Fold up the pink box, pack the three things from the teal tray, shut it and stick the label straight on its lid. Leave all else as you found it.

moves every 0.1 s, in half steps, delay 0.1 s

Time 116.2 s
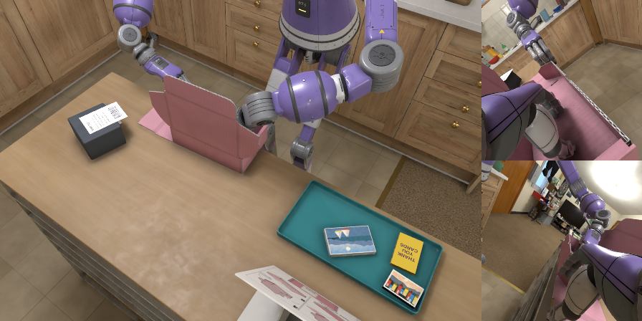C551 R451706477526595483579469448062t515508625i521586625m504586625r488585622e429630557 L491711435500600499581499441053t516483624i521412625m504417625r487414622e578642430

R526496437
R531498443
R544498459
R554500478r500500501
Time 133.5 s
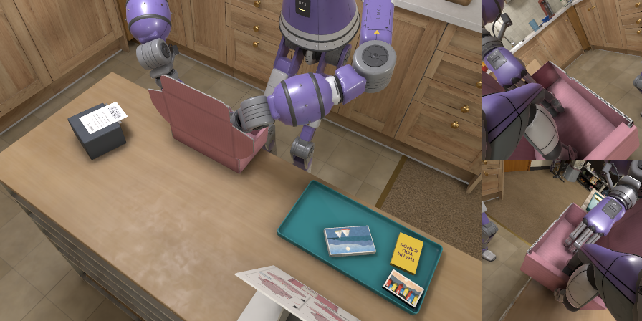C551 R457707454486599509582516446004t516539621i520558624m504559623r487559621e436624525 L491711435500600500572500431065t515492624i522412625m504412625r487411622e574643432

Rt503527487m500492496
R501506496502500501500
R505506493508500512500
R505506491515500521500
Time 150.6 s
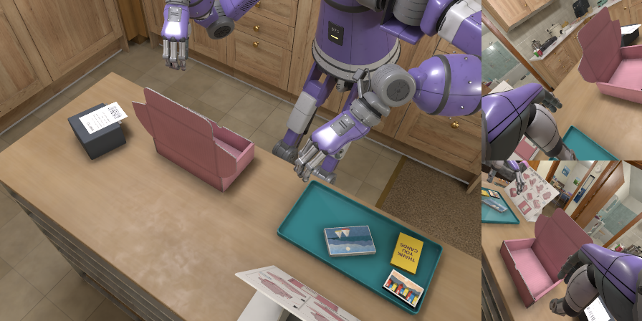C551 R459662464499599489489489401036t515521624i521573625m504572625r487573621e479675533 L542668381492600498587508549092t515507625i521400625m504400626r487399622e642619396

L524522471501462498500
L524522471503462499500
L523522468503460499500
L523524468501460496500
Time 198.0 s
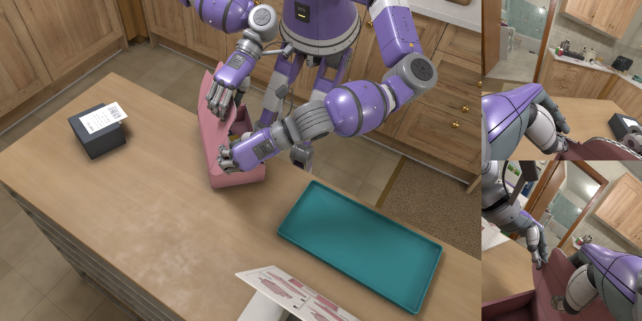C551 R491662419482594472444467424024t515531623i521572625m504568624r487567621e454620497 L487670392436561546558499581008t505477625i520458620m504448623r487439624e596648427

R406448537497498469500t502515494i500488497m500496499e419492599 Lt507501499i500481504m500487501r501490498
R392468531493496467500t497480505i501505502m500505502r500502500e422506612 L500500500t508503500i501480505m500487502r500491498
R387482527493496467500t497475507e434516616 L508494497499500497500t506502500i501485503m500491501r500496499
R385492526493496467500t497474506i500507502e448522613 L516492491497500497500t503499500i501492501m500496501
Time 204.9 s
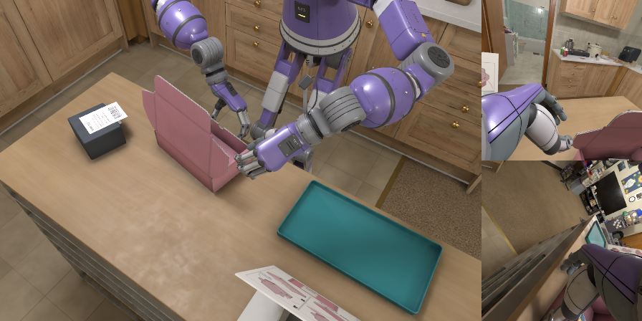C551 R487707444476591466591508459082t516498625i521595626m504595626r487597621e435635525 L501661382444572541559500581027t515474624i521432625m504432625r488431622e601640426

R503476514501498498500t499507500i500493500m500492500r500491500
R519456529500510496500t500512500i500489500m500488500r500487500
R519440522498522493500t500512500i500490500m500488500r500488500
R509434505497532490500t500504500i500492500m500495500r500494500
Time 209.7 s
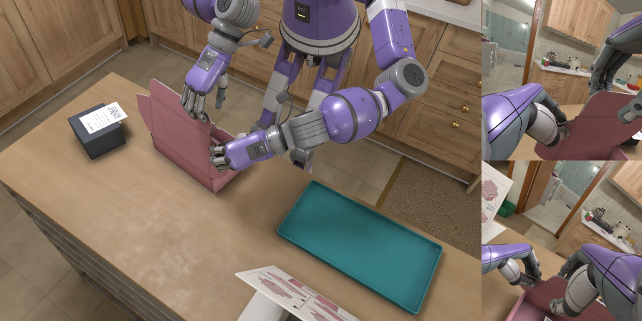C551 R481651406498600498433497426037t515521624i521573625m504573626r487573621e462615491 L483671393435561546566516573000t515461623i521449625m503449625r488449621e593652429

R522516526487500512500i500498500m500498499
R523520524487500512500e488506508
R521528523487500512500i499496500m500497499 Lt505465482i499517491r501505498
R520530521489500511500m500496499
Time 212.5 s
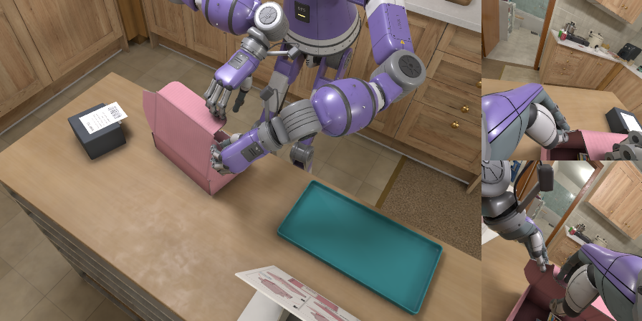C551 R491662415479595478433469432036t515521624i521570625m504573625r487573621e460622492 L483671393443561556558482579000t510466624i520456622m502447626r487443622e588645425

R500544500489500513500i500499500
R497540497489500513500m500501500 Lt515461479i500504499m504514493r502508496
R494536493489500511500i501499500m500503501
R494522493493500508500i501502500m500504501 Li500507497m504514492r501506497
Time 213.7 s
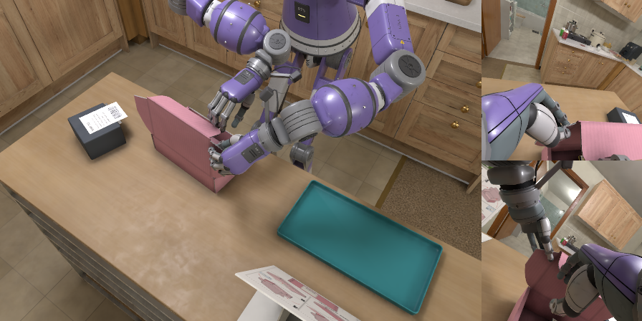C551 R490673415467588466438453437036t515521624i521572626m504572625r487573621e462628491 L483671392444561556557480580000t516462624i522450625m506448625r487446620e587644425

R481516488501490498500 L500500506487506510500t509464480i498513494
R482516486497496501500 L500500504487506512500e514506503
R482514485497498503500 L500500504489506511500
R485510483497498503500 L500500504490504509500i493514493r501502499
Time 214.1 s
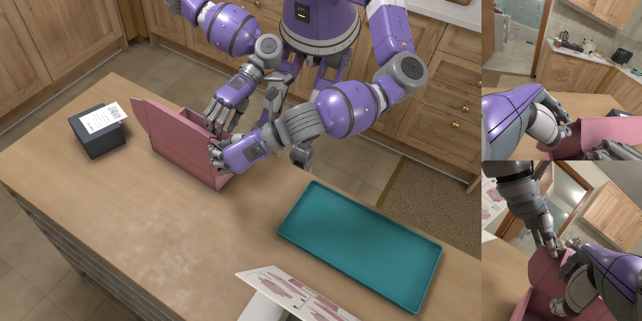C551 R487676413469588464442453434036t515521624i521572626m504572625r487573621e459629493 L483671392441562552562492578000t519462624i527450625m506449625r488449619e590646426

R484508485497500503500 L498500506493504508500
R488504487497500503500m500506502
R488502487497500503500e503496497 L499500504499502502500
R490502487497500503500m501505502 Lt506466481r500498501
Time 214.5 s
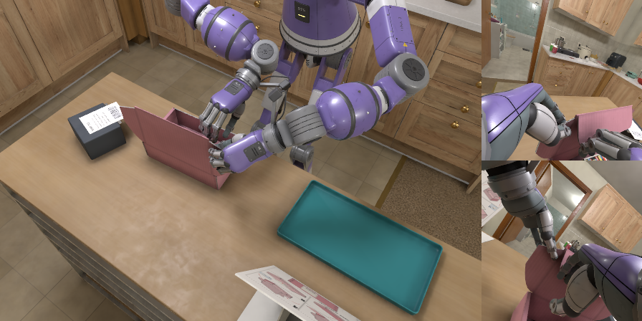C551 R484677410467587462443450435036t515521624i521572626m504573625r487573621e459630493 L483671392439562550563499578000t518460623i518448625m506449625r488450618e591647427

R491500490
Li501518492
Ri499501500
Rm500505501 Lt504467482
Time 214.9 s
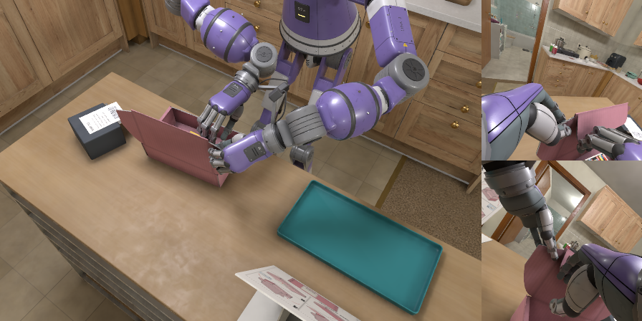C551 R483678409466586461443449435036t515521624i521571626m504573626r487573621e459630493 L483671392439561550563499578000t519460623i521447626m506449625r488448619e591648427

hold
hold
Ri500502499m500505500
L499500504500504500500
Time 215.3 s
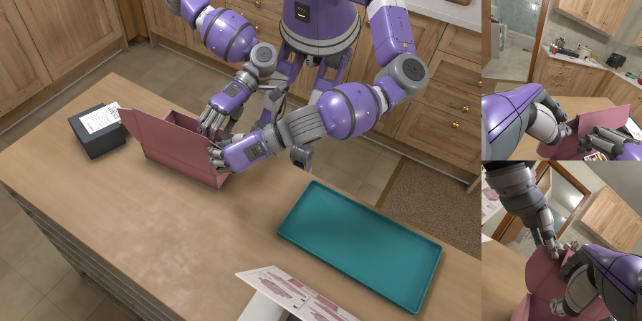C551 R483678409466586461444449435036t515521624i521571625m504573626r487573621e459630493 L483671392439562550563499578000t519460623i523447626m506449625r488448619e591647427

R495494496 L499500502500512500500
R493494497i500503501 L497502501500524500500t502467482
R491492496499500502500 L496502500500528500500
R489492496 L497502503500526500500
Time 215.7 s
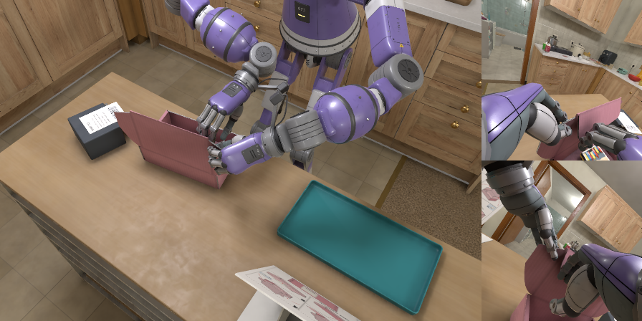C551 R483678409466586461444449435036t515521624i521571625m504573625r487573621e459630493 L483671392445562556571499571000t519460623i523447626m506449625r488448619e588648427

L497502503501524498500
R491492495i500505501 L499502504501522498500
L499502504502514501500
Ri501506501 Lt500468482i496519491m499512493
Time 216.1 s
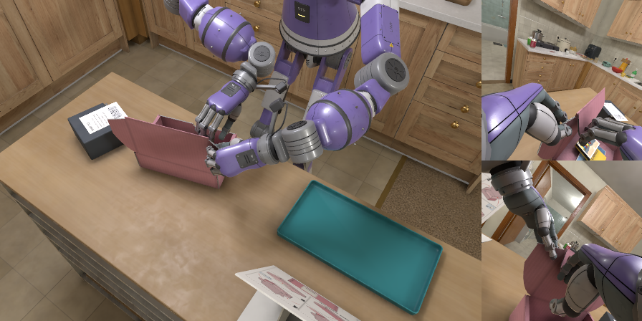C551 R482677409466586461444449435035t515521624i520570625m504573625r487573621e459630494 L483671392454562564580499560000t520460623i523447626m506449625r488448619e579647426

Ri501507501
Rm500504501
Ri501507501
hold
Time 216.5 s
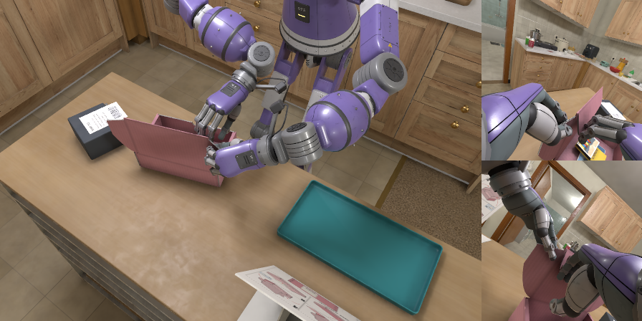C551 R482677409466586461444449435037t515521624i521570625m504576626r487573621e459629494 L483671392454561564581499559000t520460624i523447626m509449625r488448619e578647426

R498496499i500508501m500500501
R502496518501498498500
R505494538503494497500i500508501m500499500
R507484554506492496500m500498499e466482526 L500500504t498467482i497518492
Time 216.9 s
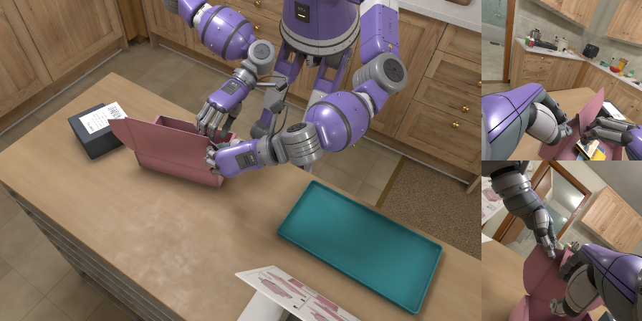C551 R483677411467586461444449434039t515521624i521574626m504576627r487573621e458629494 L483671392454561564581499559000t520460624i523447626m508449625r488448619e578647426

R509472559509492493500t500502500i500499500m500495499r500498500e466470527
R511450560515490489500t500504500i500495499m500497499r500497500
R506428556519488484500t501513498i499488498m500495499
R485414544518486477500t502523494i499484497m500493498
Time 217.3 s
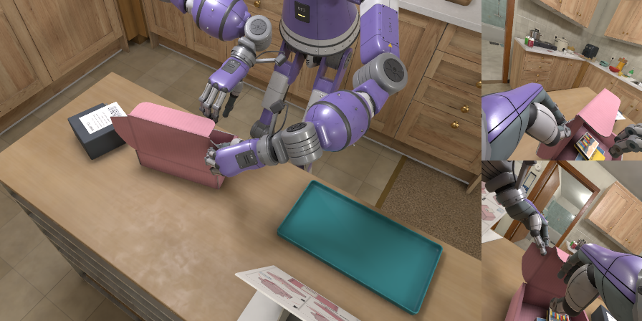C551 R485669424476591466446458427033t515524624i521573625m504572625r487571621e450624500 L483671392454561564581499559000t517461624i518448625m508449625r488448619e578647426

R461414528513486471500t500499500i500499500m500498500r500498500e444452573
R434426515508488469500t499495502i500502501e443464587
R414442507506488468500t499488503i501505501m500501501e447480593
R400464502503490471500e455498588 Li501518491
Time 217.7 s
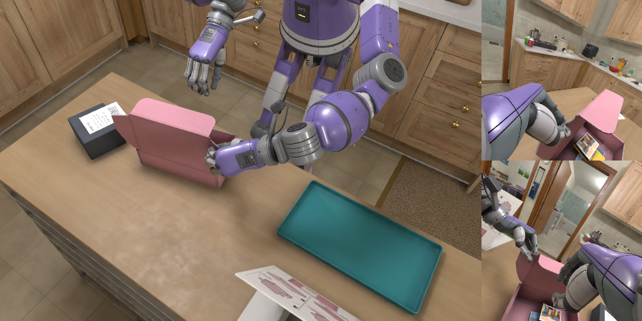C551 R477654429497596473447475419023t515529624i521567625m504569625r487569621e439615515 L483671392454561564581499559000t517461624i518448625m508449625r488448619e578647426

R403480501501492475500e467506573
R423486500501496481500t500499500
R447490499501498487500 Lt500466481i499516492m497513492
R473496498500498494500
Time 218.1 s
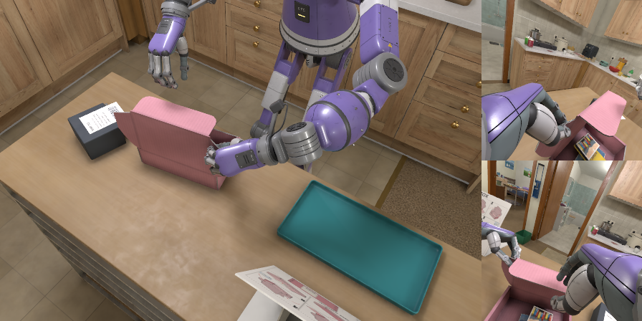C551 R459649430515596474448486416027t515526624i521568625m504568625r487569621e432615530 L483671393454561564581499559000t517461624i521448625m508449625r488448619e578647426

Li498515494m498513493
Li495512495m500511494
hold
hold
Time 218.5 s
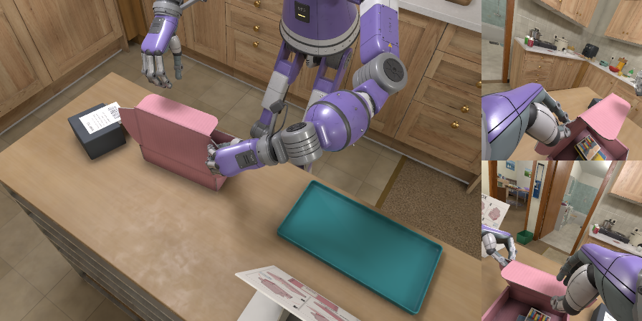C551 R457649429517595475448486415027t515526624i521568625m504568625r487569621e431616532 L483671393454561565581499559000t516461624i523448626m502449625r488448619e578647426

Li497516492m504511494
R497502501 Lt501475488i499513494m503509495
R479502498498500495500 L504502501498488499500t500491497i500504499m500503499
R458502497495498490500 L504500506495474502500t499500500i499499500m496500500
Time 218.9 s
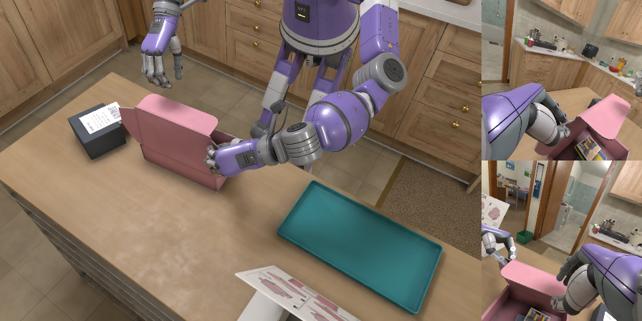C551 R457649429517595475449486415027t515526624i521568625m504568625r487569621e431616532 L483671392454561564581499559000t516461624i522448625m504449625r488448619e578647426

R441504497495498485500 L508500507494466504500t499501500i499499500m498499500r500499500
R429506496495496481500 L507502509494464504500t499501500i500498500m499498500r500497500
R422508496493496480500 L506500507494466504500t499501499i500497500m499497499r500496500
R422510498493496480500 L506498507496472505500t499505500i500493500m499492500r500495500e545486500
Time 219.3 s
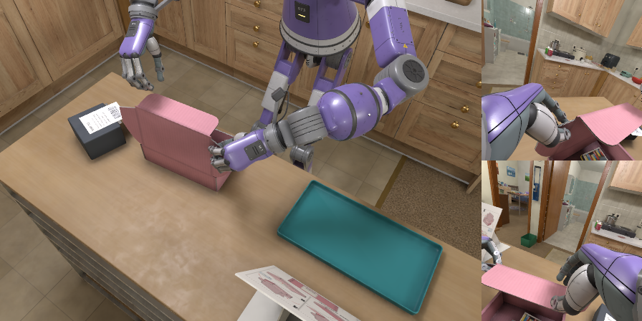C551 R444650429529592472449490415027t515526624i521568625m504568625r487569621e430619536 L484671393439563548564504577002t515463624i522445626m502447625r488447619e591649427

R423516500491496479500 L515486499499482504500t500510500i500489500m499487501r500488502
R426522503492496477500 L526476489499492502500t500503501i500497500m501496501r500493502
R431532507490496477500 L538468480499494497500t500505500i499495500m502495500r500491502
R434536509489494479500 L547466478497492492500t500505500i499495500m502495500r500493501
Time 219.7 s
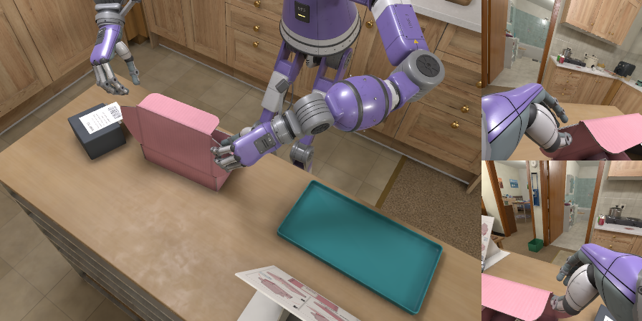C551 R429653429544584468450493414027t515526624i521568625m504568625r487569621e429624539 L488668392432562539554507584017t515470624i522438626m502437626r488437621e599646427

R444538511488494480500 L546472481494490489500t500504500m501495500r500495500
R453536510490494481500 L540480485492488486500m501497500r500499500
R466528506492496486500 L527488491492490488500
R477518504495498492500 L519492495495492492500
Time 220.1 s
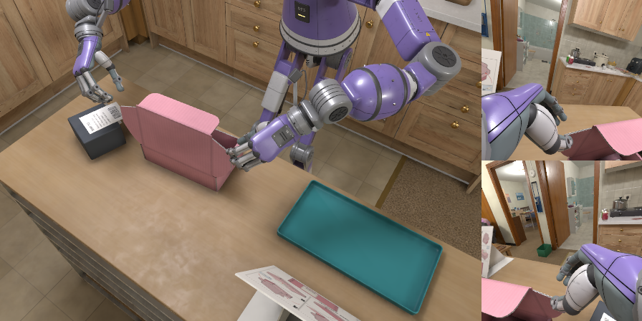C551 R418660431557574464453493412027t515526624i521568625m504568625r487569621e430633538 L497663388435569531548506587027t515474624i521432626m503432625r488431621e606641427

R490508503 L510498497498496495500
R497504501
hold
hold
R512512496497500501500e499500508 L491512507497502501500
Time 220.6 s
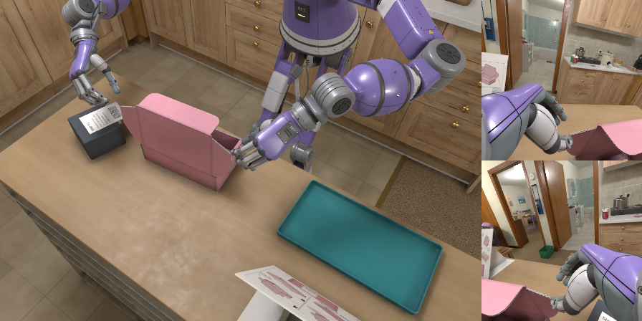C551 R416662431559572463453493412027t515526624i521568625m504568625r487569621e431635537 L498662387436572528546507589027t515474624i521432626m504432625r488432622e608639428

R526522495495500502500t500502500i500499500m500497500r500498500 L481524516495502502500t500497500i500503500m500503500r500503500
R529530492495502502500t500503500i499500500m500499500r500496500 L475530520495502502500t501495499i500504499m500501500
R525528490t501513497i499494499m500496499r500497500 L475528516497502503500t501489497i500507498m500503499
R522528487t500502500i500497500m500498500 L477526510t500498500i500502500m500501500
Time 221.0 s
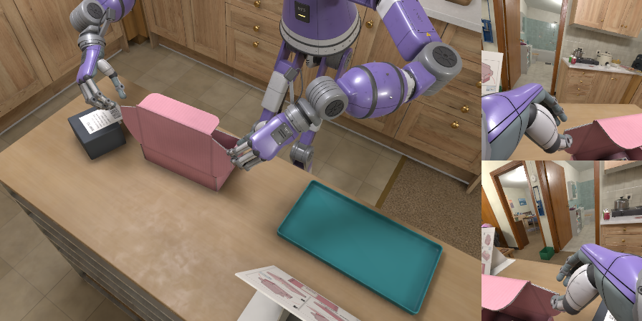C551 R420666430557572461453490412024t515527624i521567625m504566625r487567621e431637539 L495666390436572527547510588022t515472624i521435626m504434625r488434622e607641428

R520524486t500507498i500496499m500496499 L479524509t500496499i500503499m500502499
R517520489499500502500t499495502i500501501m500500501 L483518506t501493498i500505499m500503499
R514516492t500502500i500499500m500499500 L487516506t500504501i500498500m500500501
Rt500495502i500501501m500502501 L492510503m500499501
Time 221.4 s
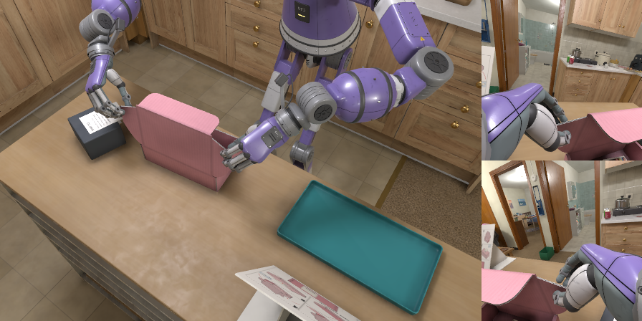C551 R424671427557572460453489413014t515534623i521564624m504563625r487565621e432639538 L491671392435571527548510587012t516464622i521440624m504436624r488435622e603644428

Rt500497501m500501500 Li500495501
hold
Rt500503500i500498500m500497500r500498500 Lt500498500i500501500m500503500r500503500
Rt500506500i500495500m500495500r500496500 Lt500495500i500504500m500505500r500505500
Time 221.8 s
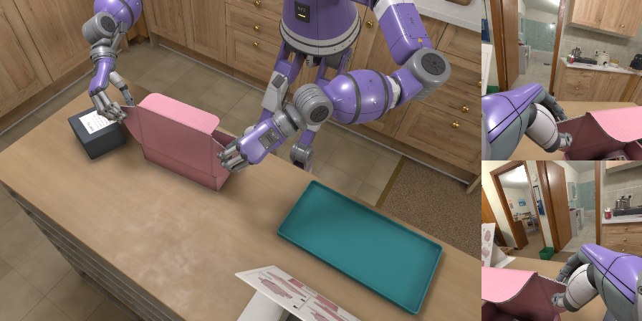C551 R425672427557572460453489413020t515530625i521565625m504565625r487565621e432640538 L490672392435571527547510587020t515471624i521436625m504435625r488435622e603645428

Rt500506500i500495500m500495500r500496500 Lm500505500
Rt500505500i500495500m500495500r500496500 Lt500496500i500504500m500505500r500505500
Rt500505500i500494500m500495500r500496500 Lt500496500i500504500m500505500r500505500
Rt500505500i500494500m500495500r500496500 Lt500496500i500504500m500505500r500505500
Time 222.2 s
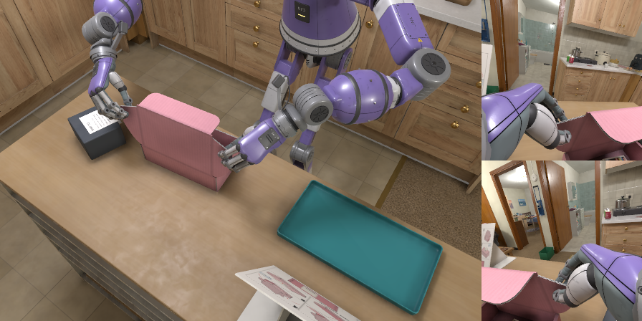C551 R425672427557572460452489413007t515536625i521558626m504558626r487560621e432640538 L490672392435571527547510587009t515465624i521440625m504441625r488441622e603645428

Rt500506500i500494500m500494500r500496500 Lt500496500i500504500m500505500r500505500
Rt500503499m500499499r500495500 Lt500496500i500504500m500506500r500505500
Rt501514495i500493497m500497498r500492500 Lt499496500i500504500m500501499r500504500
Rt503526488i499487493m500494496 Lt499500500i500504500m500500499r500500499
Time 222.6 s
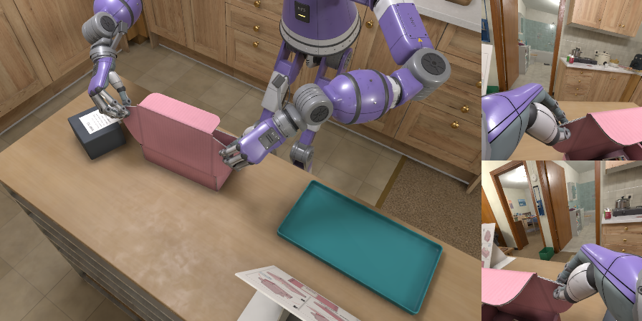C551 R425672427557572460452489413000t515539625i521554626m504555626r487555621e432640538 L490672392435571527547510587001t515462625i521445625m504447626r488447622e603645428

Rt504534482i498482490m500491495r501495498 Lt500493498i500502499m501504499r500502499
Rr502494497 Lt502481492i500509496m501508497r500503499
Rm501491496 Lt504470485i499515492m501511495r500503499
Ri496482491r501495498 Lt504467483i499517492m501511494r501505498
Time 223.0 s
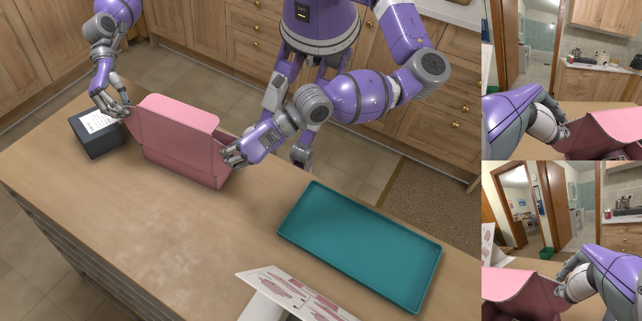C551 R425672427557572460453489413000t516541624i524553625m503553624r488552622e432640538 L490672392435572527547510587000t515460624i521447625m504447626r487448622e603645428

R500500500498502499500m501492496r500496498 L500500500499496502500
R501502503493512502500 L502502505494486504500t504469484m500511494
R503502510490524505500 L505504510489476506500
R506504513488528504500 L506504511488474508500i503517492e513530516
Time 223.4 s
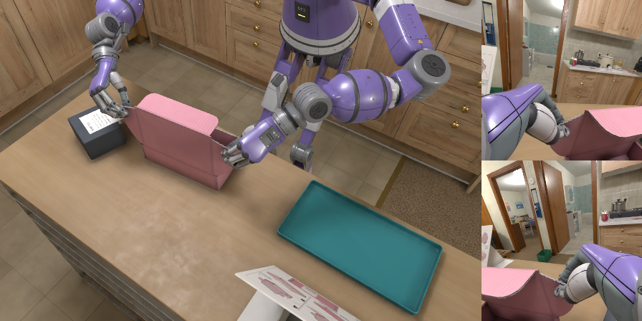C551 R425672427554571455448486416000t515542624i519554625m504553625r487552621e432640540 L490672392432571520542514590000t516459624i517447624m504448625r488450621e603646429

R504504512488524504500 L505504508491476507500
R503506508489522502500 L504504506491478507500
R507506509490522503500e500516528 L503504508493476506500
R511506511493524502500e511552526 L502504511495474507500
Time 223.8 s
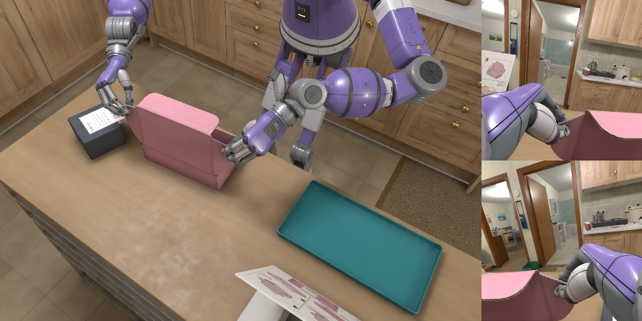C551 R426672428543568440435477428000t515542624i519554625m504553625r487552621e430637548 L491672394427568503525523594000t516459624i520447625m504448625r488449621e605653432

R509506510494526500500e521574523 L502504511495474507500
R510506508492530499500t503531484i501479490r501495498e528580517 L501504513495470507500
R511508511492536499500 L502506518497464507500
R514508514493540495500 L502506522501460509500
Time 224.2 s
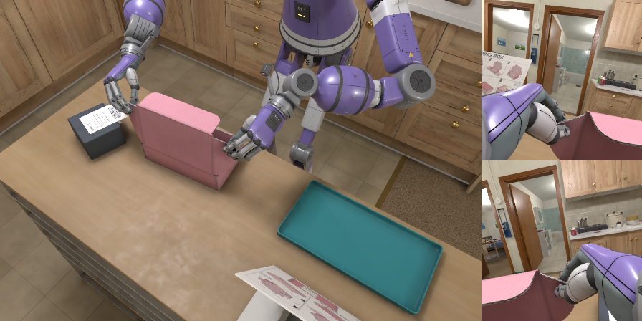C551 R428673430530565430423473442000t515542624i519554625m503554625r487552621e433649553 L491673396425564486505527596000t516459624i520447625m504448625r488448621e603661436

R516508515495540492500 L502506522505460508500t502470484
R516510513495540485500 L500508523509462510500e452538524
R518510514496540481500 L499508525513462511500e450534524
R521510512497536480500 L497510525516466515500
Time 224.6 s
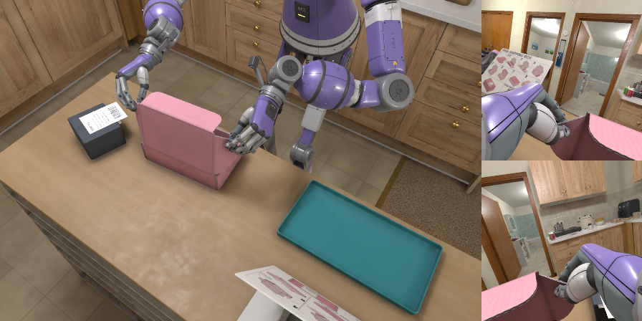C551 R431673433513560421408477467000t515542624i519554625m503554625r487553622e440663553 L492673400427560467477523595000t516459624i520447625m504448625r488448622e595671441

R522512511496534477500 L495510524518468515500
R519510507495530479500i500481491 L494508521516472515500i499515493m501512494
R515508506496524481500 L493508517514478514500
R510506502497514486500 L495506509509486510500i501516492
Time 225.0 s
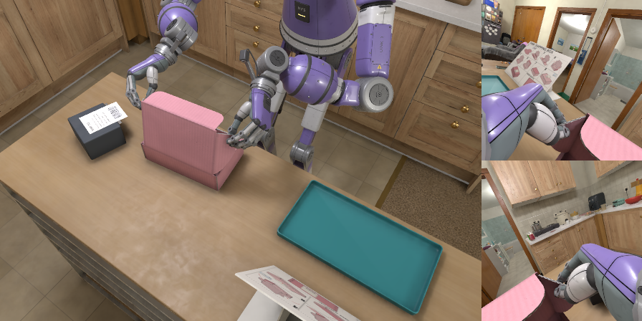C551 R434675435503556418401490489000t515541624i522553625m504553625r487553622e447671549 L491674404429556458455510589000t515460624i517448624m504448625r488448622e585678447

Ri497482492m501492496
L498504499502498501500
Li498513494m501511494
hold
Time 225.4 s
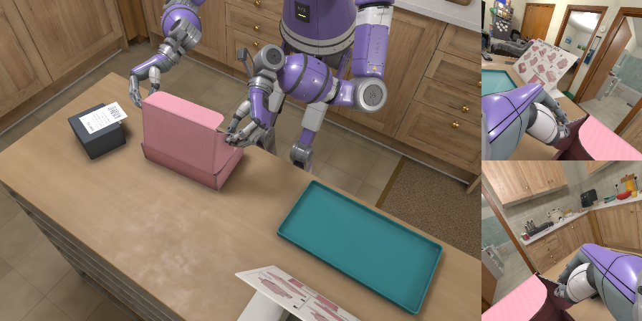C551 R435675435502555417400494493000t515541624i518553625m504553625r487553622e449673548 L491675405429556456451506587000t516461624i523449624m504448625r488448621e582679449

hold
R503506499500504496500t503528486i502484492m501494497 L497502503503498503500t502472487i499511495m501510495
R506508500495508490500t503526488i502485493m501494498 L496504505507494509500t501475488i499510495m501509495r500503498
R511508500493510484500t502525489i500487494m500495498r501495498 L493506508509490514500t501476490i500509496
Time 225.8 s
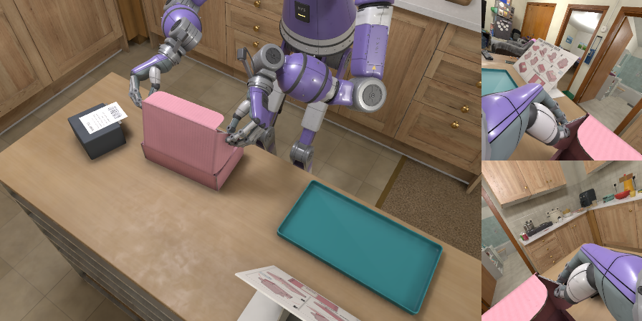C551 R435675435501555416400495495000t515541624i522553625m504553625r487553621e449673548 L491675406429555456450504586000t516460624i521448624m504448625r488449621e581679449

R513506501492512482500t500524489i496488495r501496498 L492506510511488517500t501477490m501508496r500502499e482512514
R513506499492514482500i497489495m500496498e515514489 L492506510511486517500e480510514
R513506499491514484500t501523490 L492504510509484516500t501478491i499507497r500501500
R513506499491516486500 L489504511509484516500
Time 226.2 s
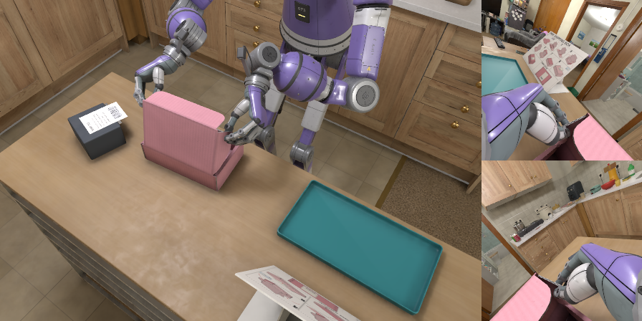C551 R438675436500550413400507504000t515540624i521553625m504554625r487553621e452676546 L490676407427550453442493581000t516461624i522448624m504448625r488448621e578682452

R514506497491518486500r501497498 L489504511506482517500t501478491
R515506495491518486500 L490504509504482517500
R515506495490516487500t501522491 L490504509505482515500t501478491
R515510499487514490500r500497499 L491508512502486516500
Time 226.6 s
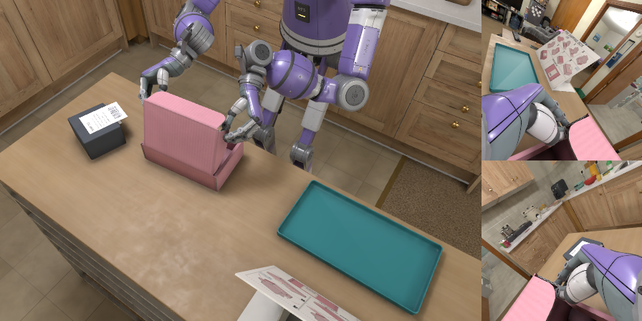C551 R440676435493545411403516516000t515540625i522553625m504555625r488554621e457680543 L489676409429545445433483573000t515462625i521448624m504447625r487448621e573684456

R518516505483512493500 L493514517495488518500
R519524512479508498500i498489496 L500522522488492519500
R518528515479504505500e522522538 L504526523485496518500
R515532517479500509500 L507530522482500514500e530526538
